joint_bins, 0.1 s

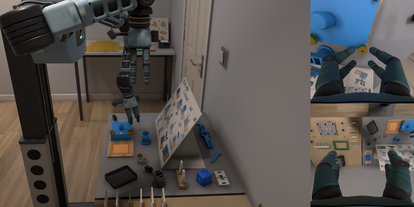R joints 1 96 18 128 -73 101 130, 343 -337 1292, 0 0 -100, 0 100 0, 112, tips 19 -66 131, 19 66 131, -19 66 131, -19 -66 131. L joints 72 28 -137 106 -143 51 -147, 318 151 867, 17 4 -98, -22 97 0, 31, tips 19 23 131, 19 -24 131, -19 -22 131, -19 22 131. Torso joints 919. Base. Camera 330 -1145 1572, 7 90 -43, 100 -7 2

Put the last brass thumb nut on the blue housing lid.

128 128 128 128 128 128 128 255 128 128 128 128 128 128 128 128 128 128 128 128 131 128 130 132 132 132 129 74 128 131 128 128 126 128 128 125 128 128 131 128 128 128 128 128
